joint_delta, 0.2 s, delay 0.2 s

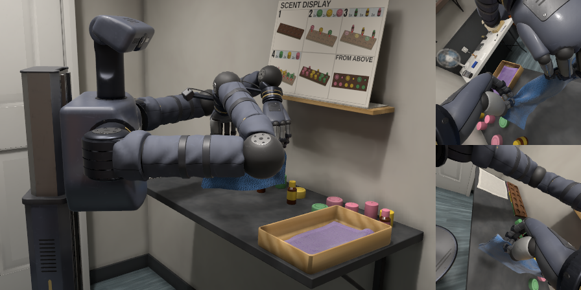R joints 91 16 -67 117 94 -74 12, 332 93 1002, 0 1 -100, 0 100 1, 0, tips 15 44 122, 22 59 126, 5 58 125, -13 53 122, -27 55 110. L joints 91 42 -69 99 114 -79 -30, 483 94 1002, 0 -1 -100, 0 100 -1, 1, tips 17 -42 123, 21 -59 126, 4 -58 124, -13 -54 122, -28 -55 109. Torso joints 572. Base. Camera 221 -1248 1342, 8 97 -24, 100 -8 1

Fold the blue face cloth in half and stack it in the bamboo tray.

R499502500500501500498499t503514494i499488496m500496498r500501500l500500500 L500500500500500500500499t500484493i499513495m501503498r500500500l500500500 B500500500
